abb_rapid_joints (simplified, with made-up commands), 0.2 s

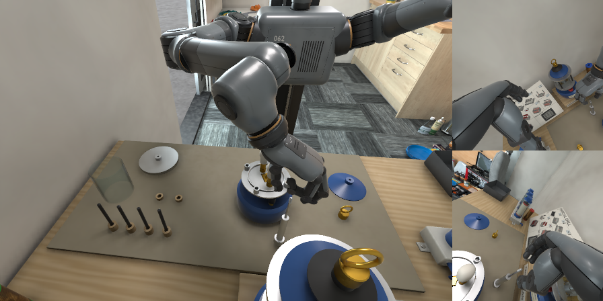R joints 83 49 -63 75 110 -68 -34, 670 -76 219, 0 0 -100, 27 96 0, 35, tips 17 21 123, 26 72 124, 6 73 125, -13 40 66. L joints 109 56 -57 65 -100 97 -148, 610 120 500, -1 0 -100, -100 0 1, 96, tips 17 13 122, 29 -106 123, 6 -107 125, -18 -107 121. Torso joints 650. Base. Camera 952 -176 562, -75 -7 -66, -8 100 -2
T_ROB_R: MoveAbsJ [82.5,49.0,-62.7,75.4,110.0,-67.8,-33.5], v10, fine, tool0;
T_ROB_R: g_MoveTo 34.6;
T_ROB_R: Set_thumb [16.7,21.4,123.4];
T_ROB_R: Set_index [25.8,72.3,124.3];
T_ROB_R: Set_middle [5.6,72.7,124.9];
T_ROB_R: Set_ring [-13.1,40.2,66.2];
T_ROB_L: MoveAbsJ [108.7,56.3,-56.9,65.3,-99.5,96.9,-148.0], v10, fine, tool0;
T_ROB_L: g_MoveTo 96.0;
T_ROB_L: Set_thumb [16.9,12.6,122.0];
T_ROB_L: Set_index [29.1,-106.0,123.5];
T_ROB_L: Set_middle [5.6,-106.9,124.6];
T_ROB_L: Set_ring [-18.0,-107.0,121.0];
Set_torso [649.7];
Set_base [0.0,0.0,0.0];

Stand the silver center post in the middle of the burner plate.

T_ROB_R: MoveAbsJ [81.5,48.8,-62.9,75.8,109.4,-66.8,-33.6], v60, fine, tool0;
T_ROB_R: g_MoveTo 34.4;
T_ROB_R: Set_thumb [16.8,21.4,123.4];
T_ROB_R: Set_index [26.0,72.3,124.3];
T_ROB_R: Set_ring [-13.4,40.9,65.5];
T_ROB_L: MoveAbsJ [108.7,56.3,-56.9,65.2,-99.5,96.9,-148.0], v10, fine, tool0;
